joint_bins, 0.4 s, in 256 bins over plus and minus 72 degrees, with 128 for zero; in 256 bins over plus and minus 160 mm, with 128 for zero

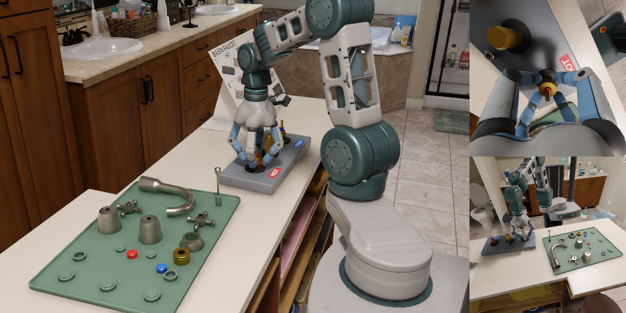R joints 62 -26 11 114 0 55 -133, 411 -349 69, 0 0 -100, -12 99 0, 39, tips 0 -29 158, 30 0 157, 0 30 158, -30 0 158. Torso joints 585. Base. Camera 83 696 589, 31 -85 -43, -94 -34 -1

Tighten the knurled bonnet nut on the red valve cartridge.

127 129 128 128 128 128 133 25 128 129 127 124 128 128 128 125 128 132 128 128 128 128 128 128
